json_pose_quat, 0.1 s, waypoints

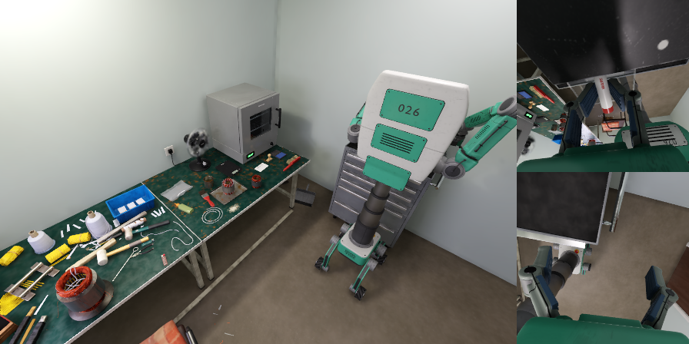R 368 -228 471, 17 0 -98, 0 -100 0, 116. L 589 164 537, -29 0 -96, 2 -100 0, 17. Base. Camera -1475 -245 1351, 56 55 -61, 70 -72 -1
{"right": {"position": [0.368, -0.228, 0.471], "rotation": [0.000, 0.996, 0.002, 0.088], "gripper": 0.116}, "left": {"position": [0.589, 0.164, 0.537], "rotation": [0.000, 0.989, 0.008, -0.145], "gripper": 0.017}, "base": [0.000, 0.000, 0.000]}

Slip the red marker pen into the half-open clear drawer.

{"right": {"position": [0.367, -0.228, 0.471], "rotation": [0.001, 0.996, 0.002, 0.085]}, "left": {"position": [0.597, 0.165, 0.526], "rotation": [-0.002, 0.995, 0.008, -0.099], "gripper": 0.000}}
